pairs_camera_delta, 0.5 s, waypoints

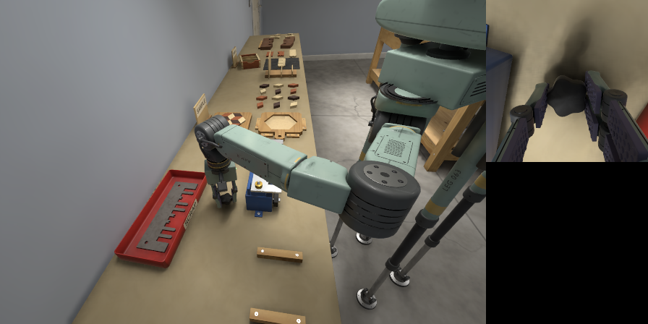R -53 114 694, 8 76 65, -99 15 -6, 36. Base. Camera 565, -8 -76 -65

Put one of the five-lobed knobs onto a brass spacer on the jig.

position x=+22 y=-69 z=-63 rotation rx=-0.5 ry=-3.2 rz=-2.9 grip=-36 | base forward=+0 left=+0 turn_left=+0.0
